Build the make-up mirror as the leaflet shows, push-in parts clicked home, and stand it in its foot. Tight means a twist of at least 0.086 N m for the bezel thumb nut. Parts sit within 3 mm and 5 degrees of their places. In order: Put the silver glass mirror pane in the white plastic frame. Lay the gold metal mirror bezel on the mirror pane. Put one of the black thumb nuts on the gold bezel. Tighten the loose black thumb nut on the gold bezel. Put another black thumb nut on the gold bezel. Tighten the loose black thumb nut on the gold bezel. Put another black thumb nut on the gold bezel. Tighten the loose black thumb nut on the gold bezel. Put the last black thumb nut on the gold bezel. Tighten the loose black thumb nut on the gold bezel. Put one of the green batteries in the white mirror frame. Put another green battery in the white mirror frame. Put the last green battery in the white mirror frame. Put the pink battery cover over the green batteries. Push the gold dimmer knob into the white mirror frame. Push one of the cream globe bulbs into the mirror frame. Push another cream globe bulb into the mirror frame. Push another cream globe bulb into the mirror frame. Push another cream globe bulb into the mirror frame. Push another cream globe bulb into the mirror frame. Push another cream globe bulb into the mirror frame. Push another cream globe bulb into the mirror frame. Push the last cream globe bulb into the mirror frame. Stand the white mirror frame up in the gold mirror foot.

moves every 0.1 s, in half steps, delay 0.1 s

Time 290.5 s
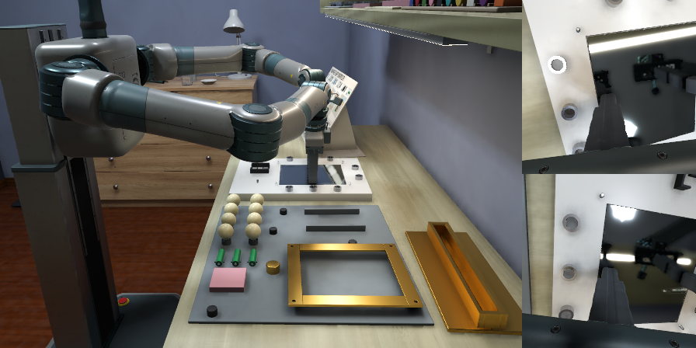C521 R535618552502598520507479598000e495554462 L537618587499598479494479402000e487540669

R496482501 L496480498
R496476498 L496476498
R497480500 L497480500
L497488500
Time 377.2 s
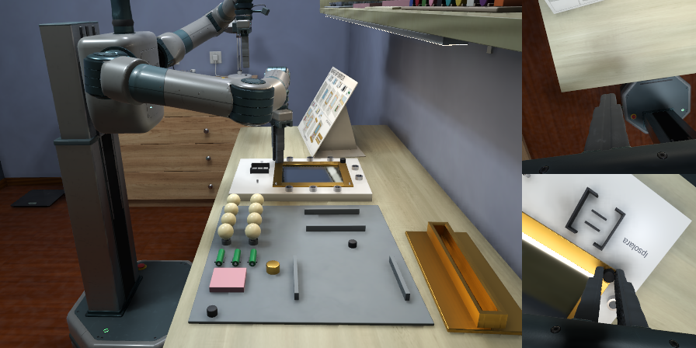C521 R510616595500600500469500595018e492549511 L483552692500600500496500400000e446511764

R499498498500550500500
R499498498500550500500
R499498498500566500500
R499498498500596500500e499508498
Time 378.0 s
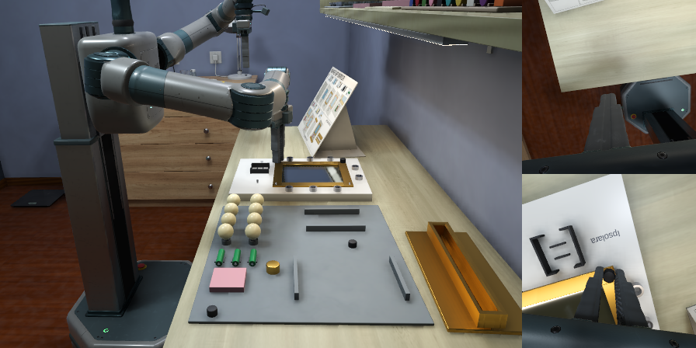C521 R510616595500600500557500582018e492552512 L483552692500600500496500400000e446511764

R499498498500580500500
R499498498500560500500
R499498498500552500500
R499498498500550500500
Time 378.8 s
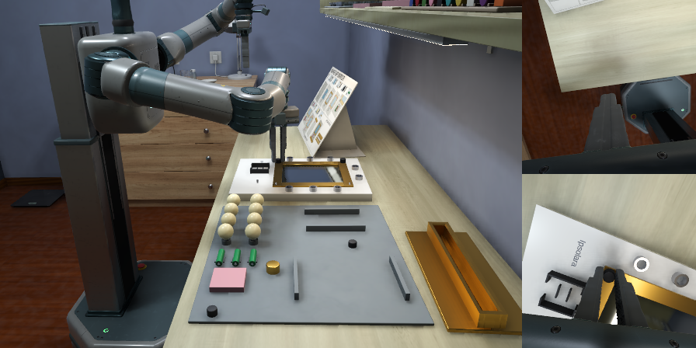C521 R510616595499600500599501516018e492554512 L483552692500600500496500400000e446511764

hold
hold
R498498497500454500510
R498498497500406500509
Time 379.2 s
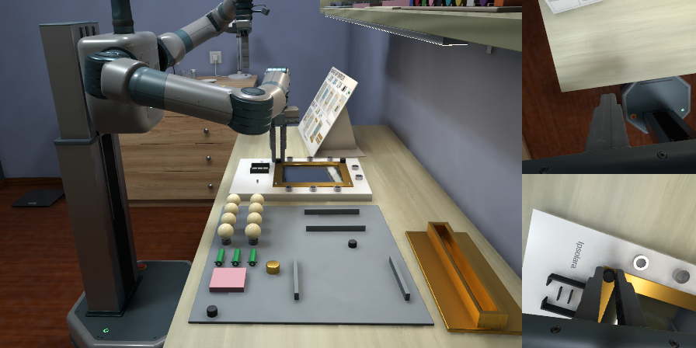C521 R510616595499600500599501513018e492554512 L483552692500600500496500400000e446511764

R498498497500370500500
R497498500502358499500e503482500
R497498500502354499500
R499498498500352500500
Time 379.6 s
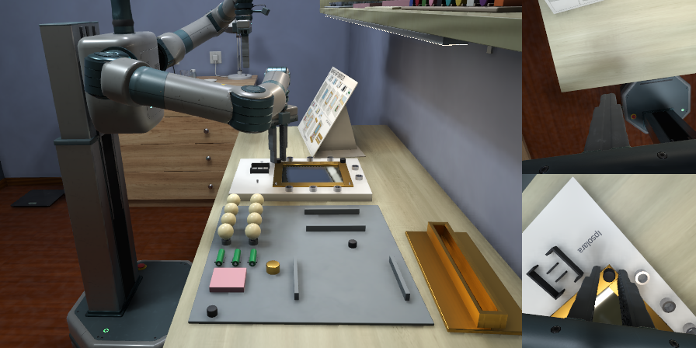C521 R510616594500600500575500566027e492553512 L483552692500600500496500400000e446511764

R499498498500352500500
R499498498500352500500
R496498498500352500500e502484499
R498498497500352500500
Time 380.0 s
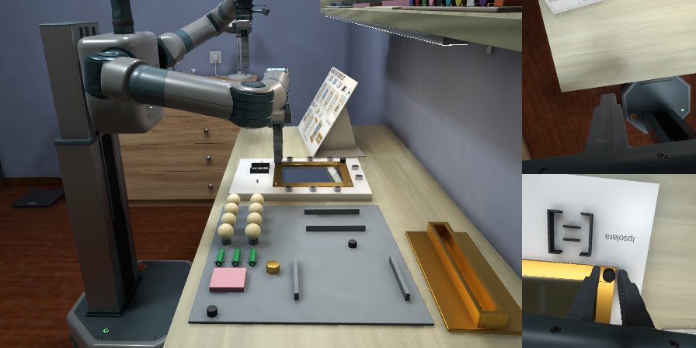C521 R511616595500600500501500600027e492550511 L483552692500600500496500400000e446511764

R499498498500354500500
R499498498500354500500
R499498498500352500500e502486499
R499498498500352500500
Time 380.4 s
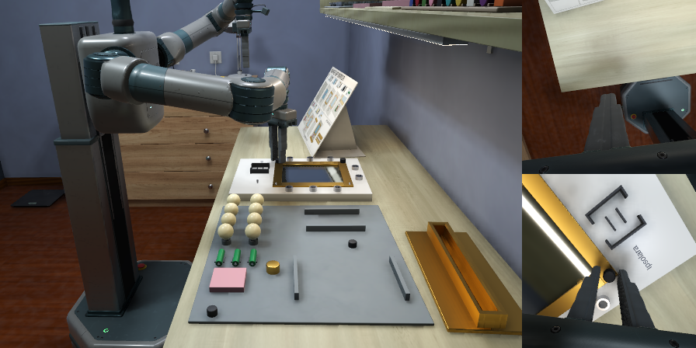C521 R510616594500600500427500568027e493548511 L483552692500600500496500400000e446511764

R499498498500352500500
R497498500500352500500
R496498498500352500500
R496498498500360500500e501490502
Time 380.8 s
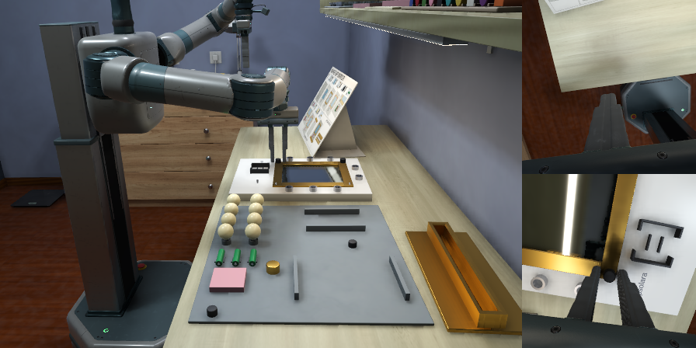C521 R511616595500600500400500491027e493546511 L483552692500600500496500400000e446511764

R498498497500400500500
R499498498500444500484
hold
hold
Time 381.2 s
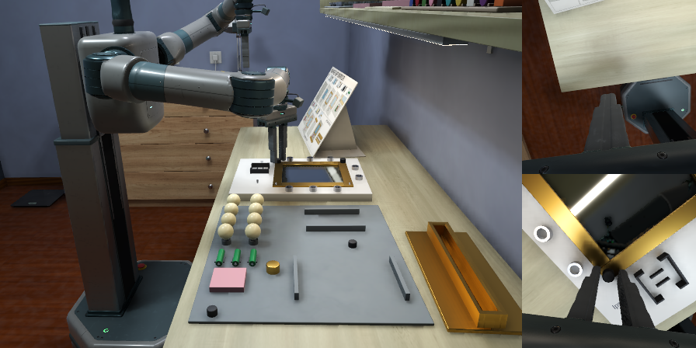C521 R510616594500600500425500434018e493544511 L483552692500600500496500400000e446511764

hold
R499498498500508500500
R499498498500544500500
R499498498500586500500
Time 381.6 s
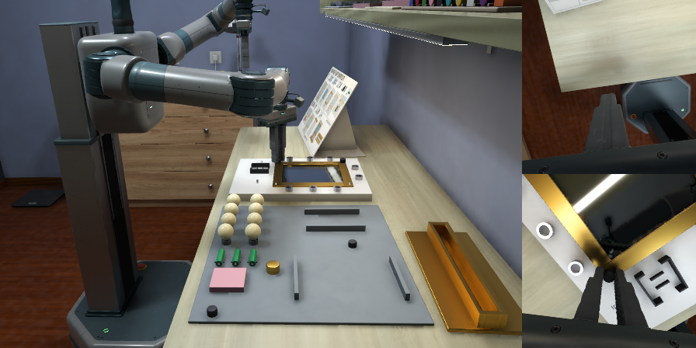C521 R510616594500600500426500433018e493544511 L483552692500600500496500400000e446511764

R499498498500620500500e499510498
R499498498500634500500
R499498498500638500500
R499498498500640500500e499510498
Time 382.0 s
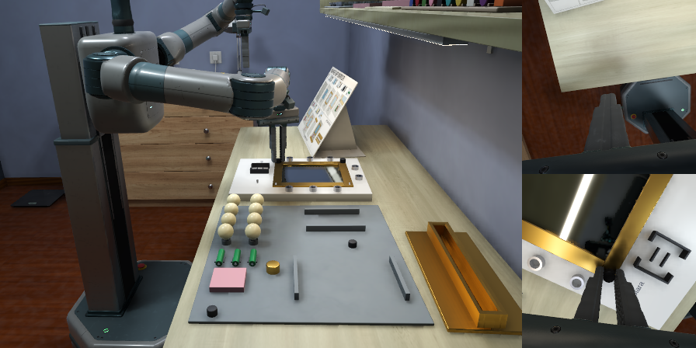C521 R510616594500600500402499482018e493546511 L483552692500600500496500400000e446511764

R499498498500640500500
R499498498500640500500
R499498498500640500500
R499498498499640498500e501508504
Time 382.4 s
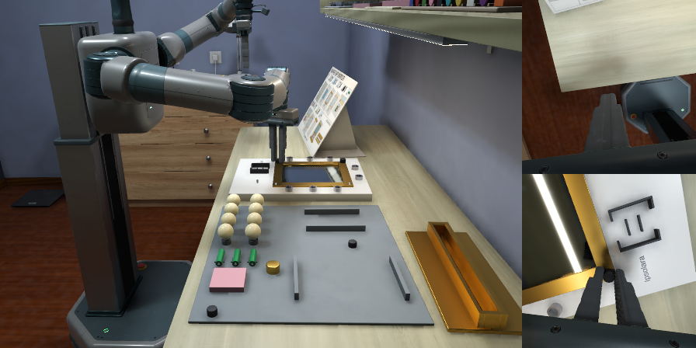C521 R510616594499600500418500557018e493547511 L483552692500600500496500400000e446511764

R499498498499640498500
R499498498499638498500
R499498498499622498500
R499498498500602500500
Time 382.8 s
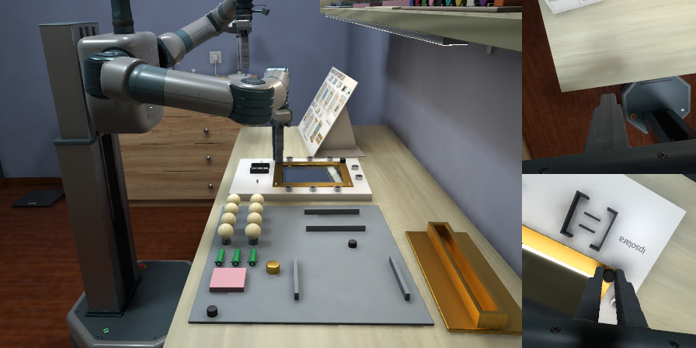C521 R510616594500600500483500599018e492549511 L483552692500600500496500400000e446511764

R499498498500578500500
R499498498500560500500
R499498498500544500500
R499498498500532500504
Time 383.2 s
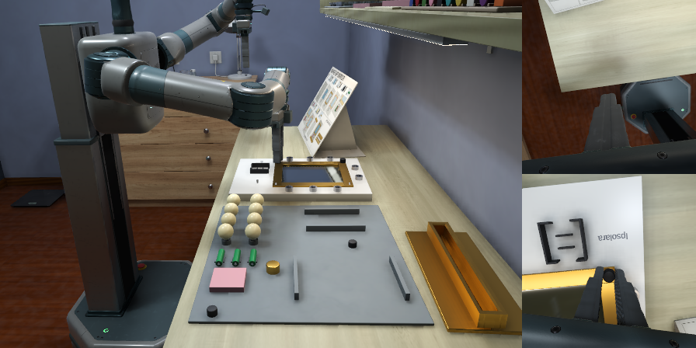C521 R510616594499600500533500594018e492551511 L483552692500600500496500400000e446511764

R499498498500520500500
hold
hold
hold
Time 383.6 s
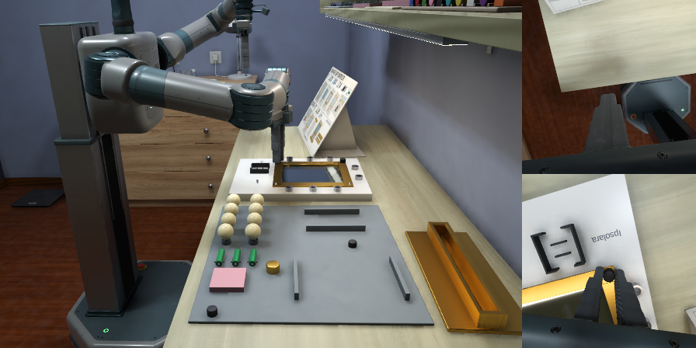C521 R510616594499600500546500589018e492552511 L483552692500600500496500400000e446511764

hold
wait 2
R497498500502516499500
R497498500502530499500
R497498500500530500500e501496502
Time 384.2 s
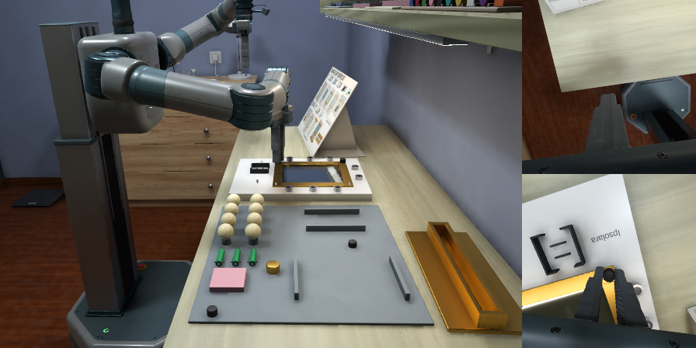C521 R510616594500600500549500587018e492552512 L483552692500600500496500400000e446511764

hold
R499498498
hold
hold
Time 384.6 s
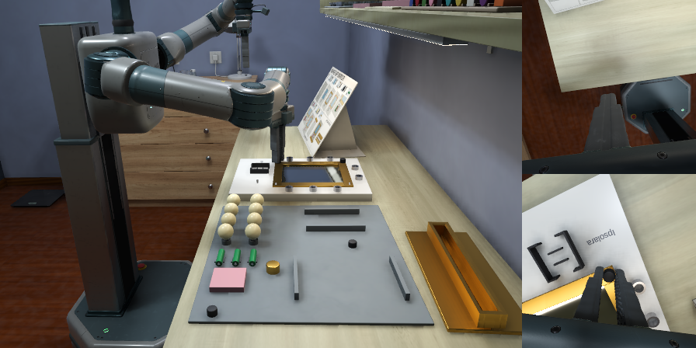C521 R510616594499600500558501581018e492551512 L483552692500600500496500400000e446511764

R499498498500496497511
R499498498500490497500
hold
R499498498500494500500
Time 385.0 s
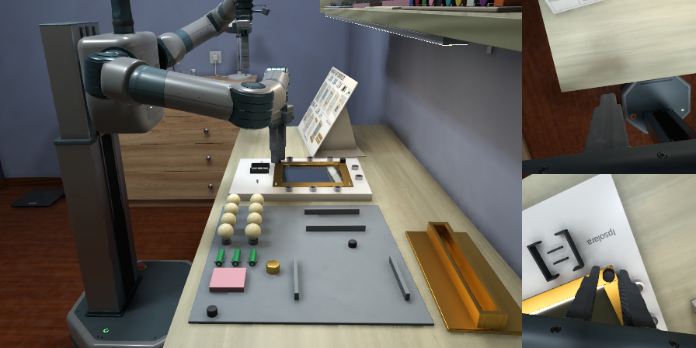C521 R510616595500600500556500583029e492551511 L483552692500600500496500400000e446511764

hold
hold
hold
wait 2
R500472487
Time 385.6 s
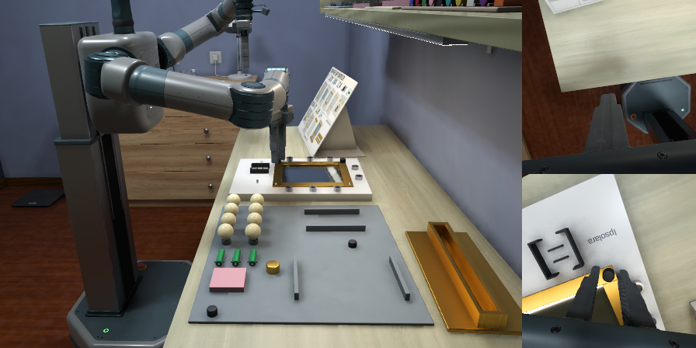C521 R511616595500600500554500584029e492551511 L483552692500600500496500400000e446511764

R504448472500496500503
R516442438500482500500
R524458406500466500500
R531480379500454500500
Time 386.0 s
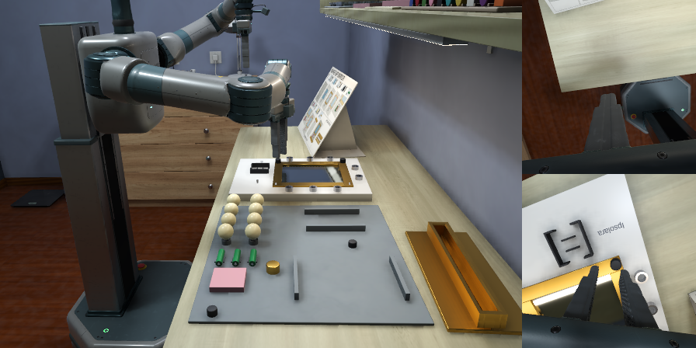C521 R512609589500600500550500587032e491547508 L483552693500600500496500400000e446511764

R536490365500450500500
R538496361500450500500
R538498361500450500500
R536498362500450500500e440488418
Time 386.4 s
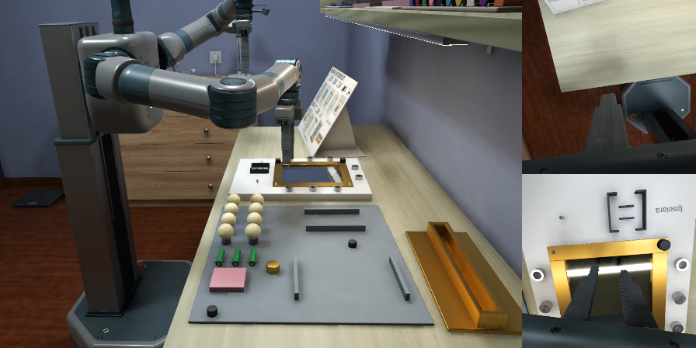C521 R518608568500600500524500597032e483545493 L483552692500600500496500400000e446511764

R535498361500450500500
R536498359499452498500
R536498359499452498500
R538498361499450498500
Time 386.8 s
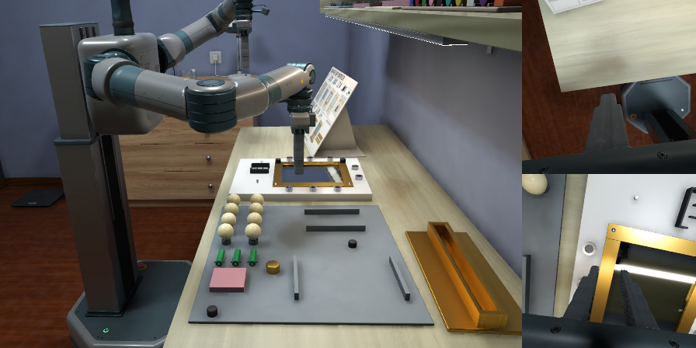C521 R525608545500600501497499600032e473544479 L483552692500600500496500400000e446512764

R538498361499450498500
R538498361499450498500e459490463
R536498362499450498500
R536498362499450498500
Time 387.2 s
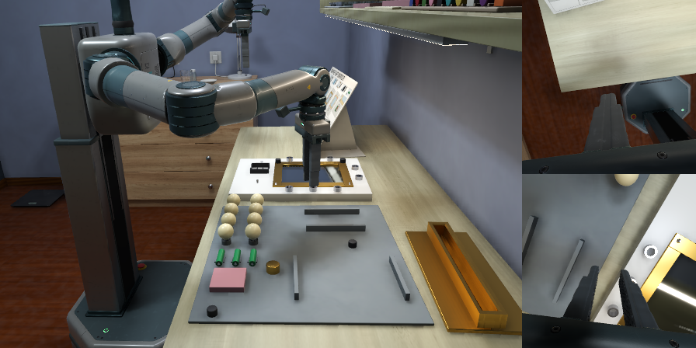C521 R531608522500600501469499595032e464543471 L483552692500600500496500400000e446512764

R536500362499452498500
R538498361499452498500
R538498361499452498500
R538498361499450498500e502492499
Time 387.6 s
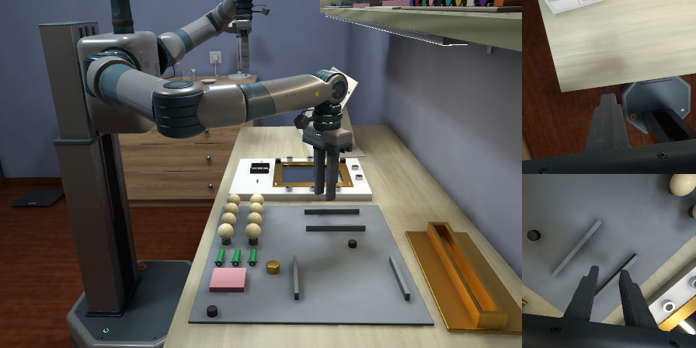C521 R538608500500600501444499583032e459542467 L483552692500600500496500400000e446511764

R537500364499450498500e509492506
R537506367499450498500e517496512
R532514377498452497500e522504516
R524534406496464498500e518512517
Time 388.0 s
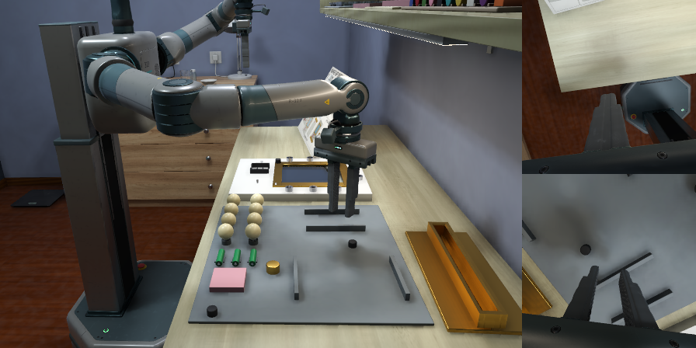C521 R544608477499600502423499564032e459541466 L483552692500600500496500400000e446511764

R515548444
R507542472
hold
hold
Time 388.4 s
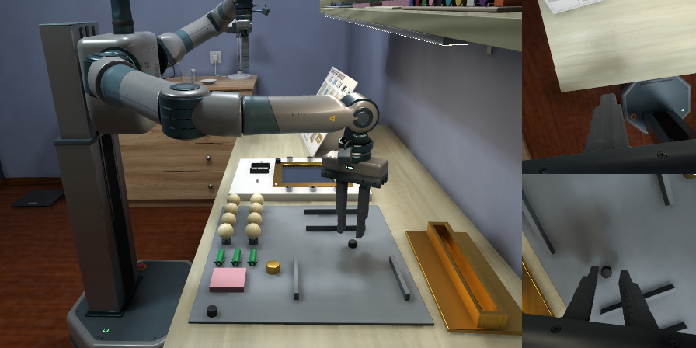C521 R547615467500600500416500555032e461544468 L483552692500600500496500400000e446511764

hold
hold
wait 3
R499498506
hold
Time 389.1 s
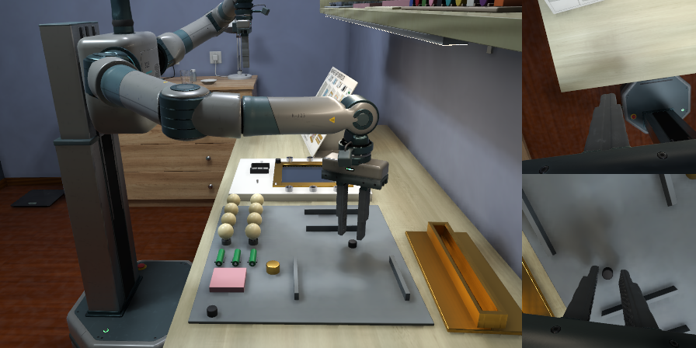C521 R547616467500600500416500555032e461544468 L483552692500600500496500400000e446511764

hold
hold
hold
R501512504500500500497
R505524506
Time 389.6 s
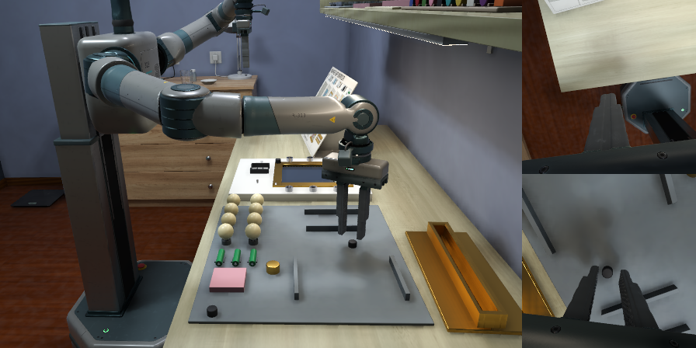C521 R547616468500600500416500555032e462544469 L483552692500600500496500400000e446511764

R505536506
R502536503
R500526500
R497510500502500499500
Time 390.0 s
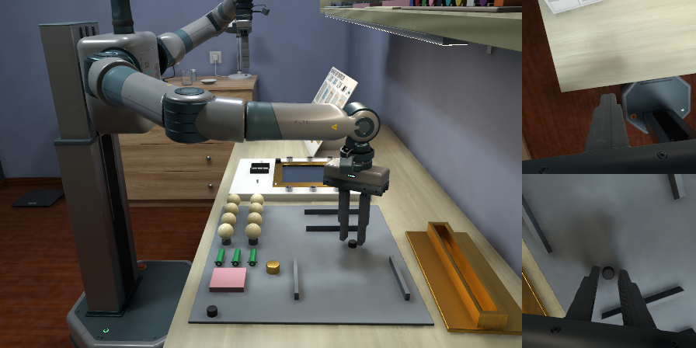C521 R548621468500600500416500554029e463546470 L483552692500600500496500400000e446511764

R497502500
hold
hold
R498498501500500500480
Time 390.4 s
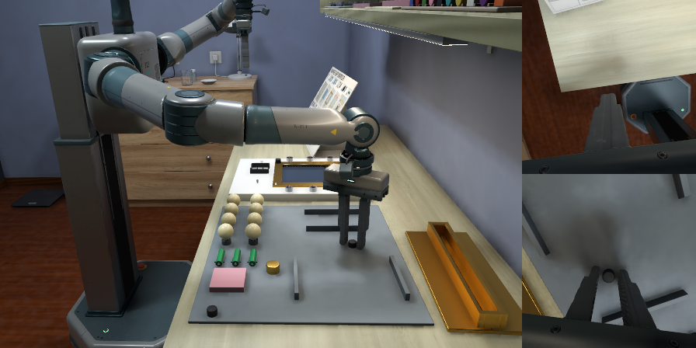C521 R548622468500600500416500554029e463547470 L483552692500600500496500400000e446511764

hold
hold
hold
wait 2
R498466501
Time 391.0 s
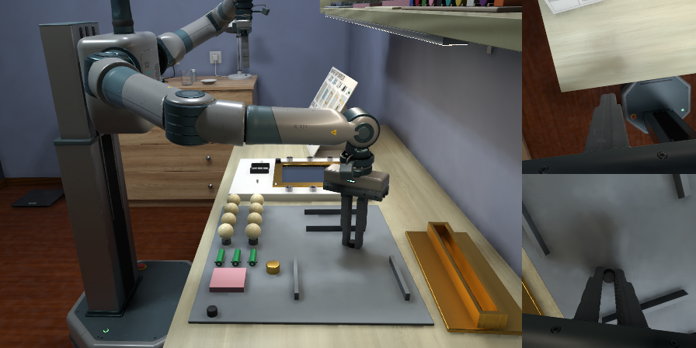C521 R548622468500600500416500554017e463547470 L483552692500600500496500400000e446511764

R498436504500496500500
R502414526500478500500
R506414554500454500500
R511440590500424500500e523470517
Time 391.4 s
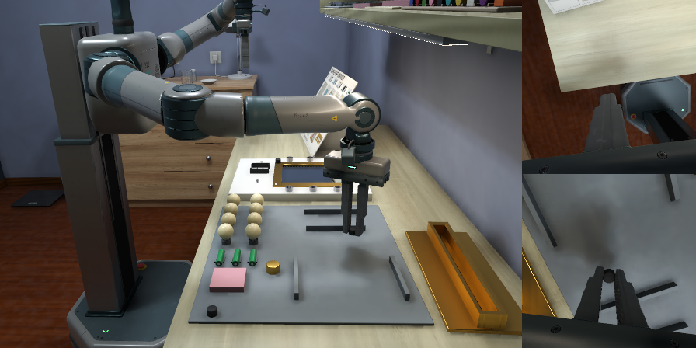C521 R548613470500600501413500549017e463544469 L483552692500600500496500400000e446511764

R515466616500400500500
R519488634500386500500
R521494640500380500500
R521496640500378500500
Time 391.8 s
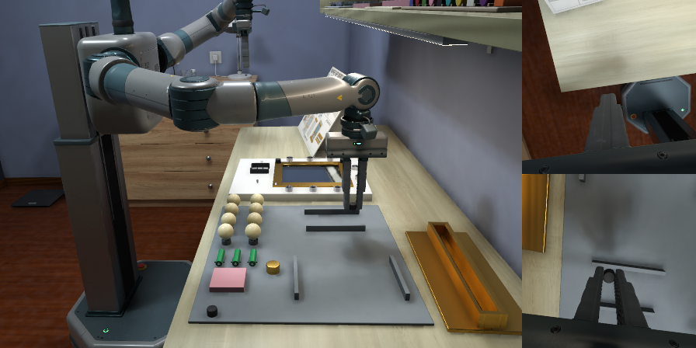C521 R551608489500600500400500496017e466541472 L483552692500600500496500400000e446512764

R519498641500378500500e551502554
R520498643500378500500e553500560
R520498643500378500500e554496564
R520498643502378499500
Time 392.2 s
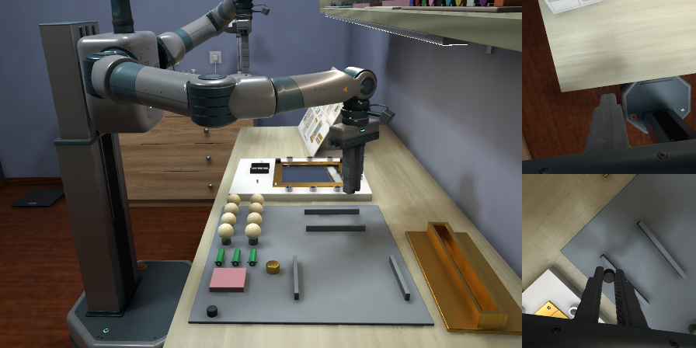C521 R555607512500600500426500433017e474541480 L483552692500600500496500400000e446511764

R521498640502378499500
R520500633502376499500
R518506619500382500500
R512524592500414500500e536510561
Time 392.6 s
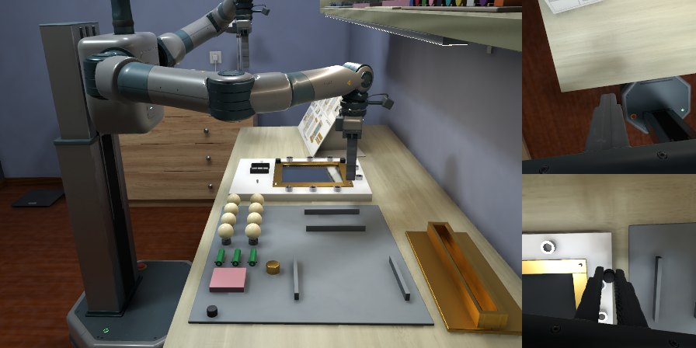C521 R559608534500600500486500401017e483541492 L483552692500600500496500400000e446511764

R506538561
R502534529502482499500
R500522510
hold
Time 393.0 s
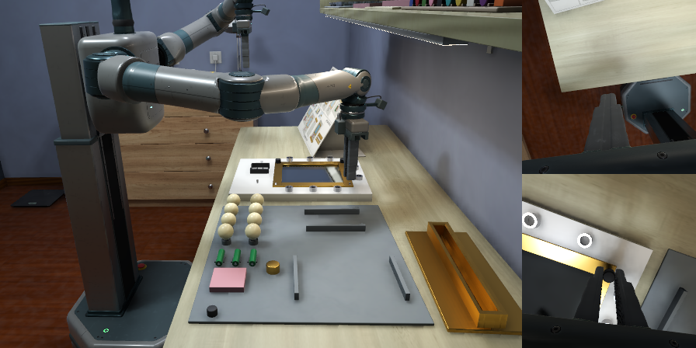C521 R560613545500600500515500401017e487543499 L483552692500600500496500400000e446511764

hold
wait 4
R498498497
hold
hold
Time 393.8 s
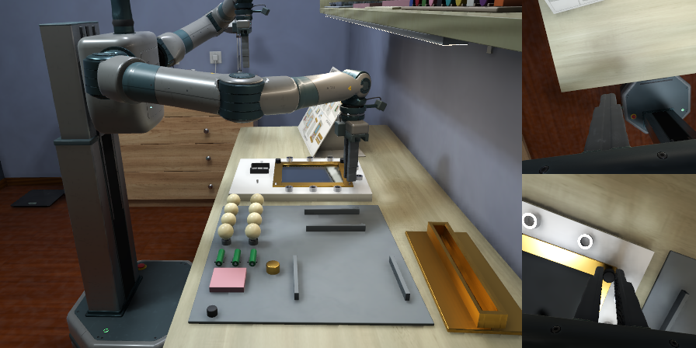C521 R560614545500600500515500401017e487544499 L483552692500600500496500400000e445511764

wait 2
R496502498
R498506497
R498510497
R498510497
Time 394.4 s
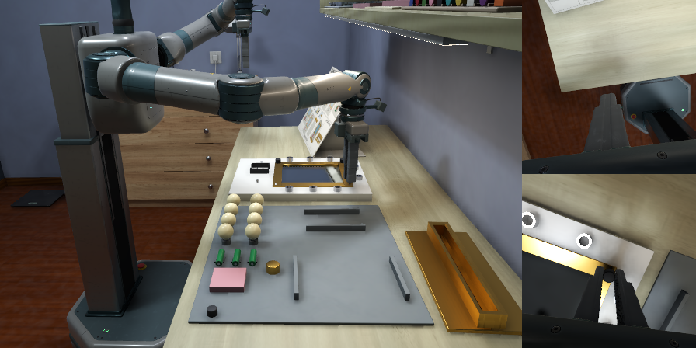C521 R560614544500600500515500401017e487544499 L483552692500600500496500400000e445511764

R497510500
R497510500
hold
R497498500
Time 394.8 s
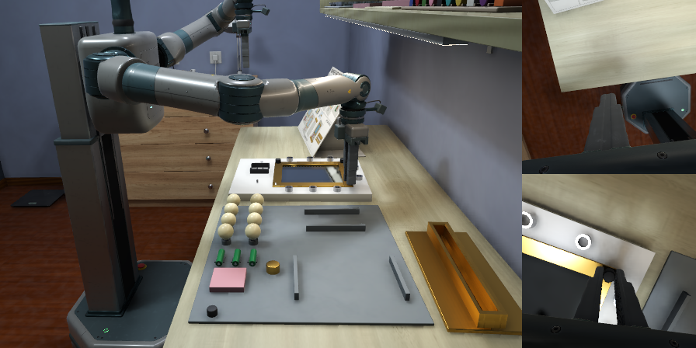C521 R560616544500600500515500401018e487545499 L483552692500600500496500400000e446511764

hold
hold
hold
hold
hold
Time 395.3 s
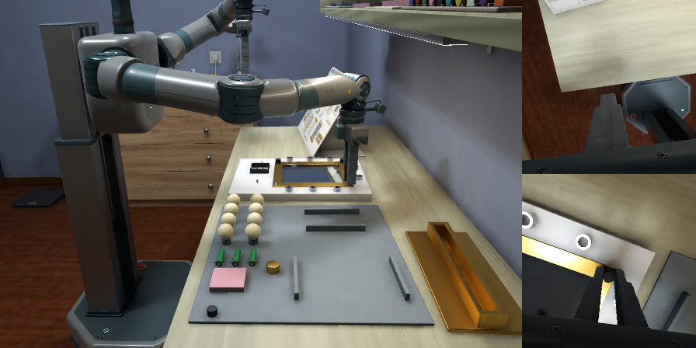C521 R560616544500600500515500401017e487545499 L483552692500600500496500400000e446511764

R497500500500500500504
R497500500500508500500
R497500500500548500500
R497500500500592500500
R497500500500628500500
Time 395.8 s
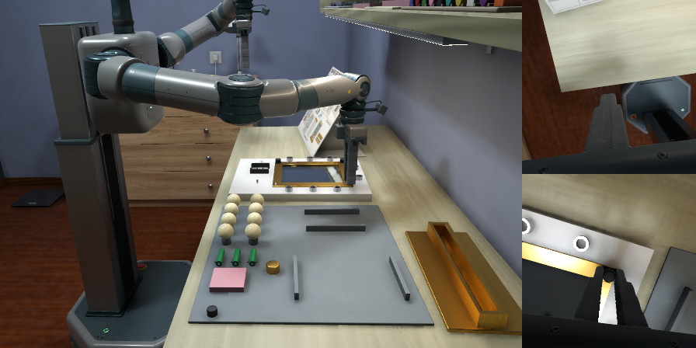C521 R560616544500600500502500400018e487545499 L483552692500600500496500400000e445511764

R497500500500644500500e502508506
R497500500501648502500
R497500500501650502500e502504506
R497500500501650502500
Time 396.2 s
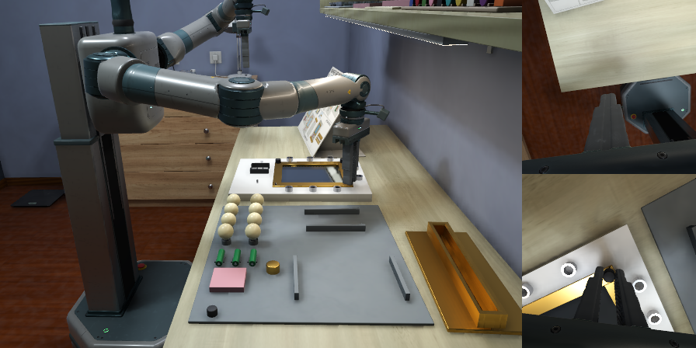C521 R560616544500600500430500428018e487546499 L483552692500600500496500400000e445511764

R497500500500650500500
R496500498500650500500e505504506
R496500498500652500500
R496500498500652500500
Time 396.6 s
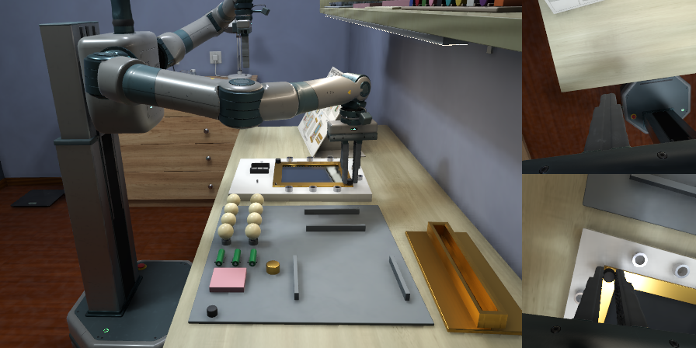C521 R560616544500600500400500505018e487547499 L483552692500600500496500400000e445511764

R496500498501652502500
R496500498501650502500e502508506
R496500498501650502500
R496500498500650500500
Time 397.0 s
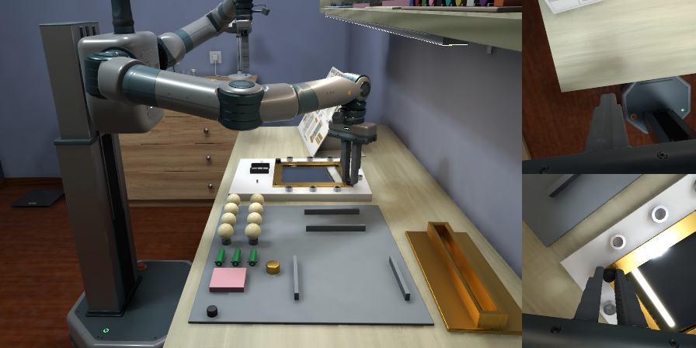C521 R560616544500600500438500579018e487548499 L483552692500600500496500400000e445511764

R496500498501650502500
R496500498501650502500e503510508
R494500499501646502500
R494500499500620500500
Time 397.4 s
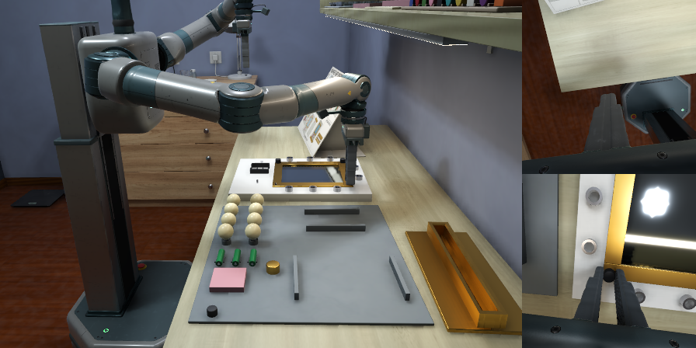C521 R560616544500600500518500598018e487549500 L483552692500600500496500400000e445511764

R496500501500588500500
R496500501501564502500
R496500501501554502500e502502506
R496500501501550502500
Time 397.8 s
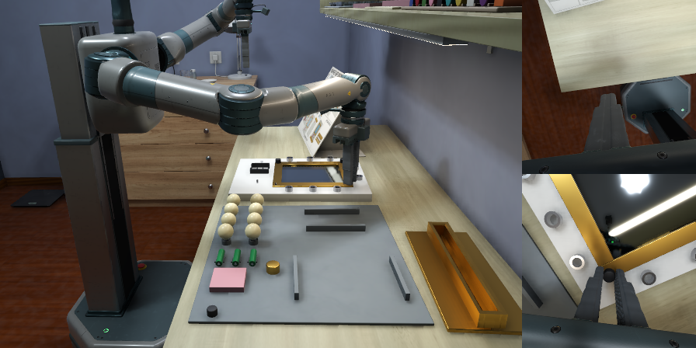C521 R560616544500600500565500576018e487550500 L483552692500600500496500400000e445511764

R496500501500554500500
R496500501500580500500
R496500501500612500500e502508506
R496500501501636502500
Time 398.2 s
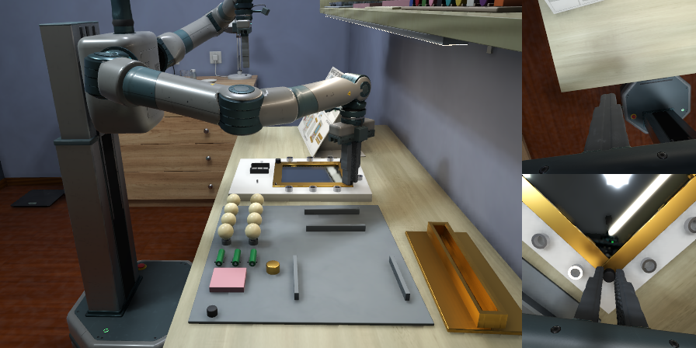C521 R560616544500600500588500548018e487551500 L483552692500600500496500400000e445511764

R496500501501646502500
R497500500501648502500e504508509
R497500500500642500500
R497500500500604500500
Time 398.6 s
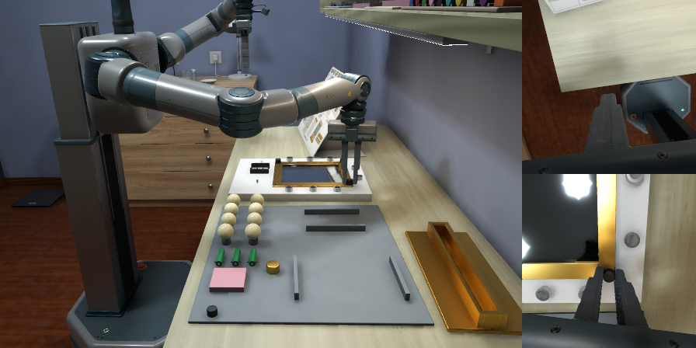C521 R560616544500600500595500469018e487552500 L483552692500600500496500400000e445511764

hold
hold
hold
hold
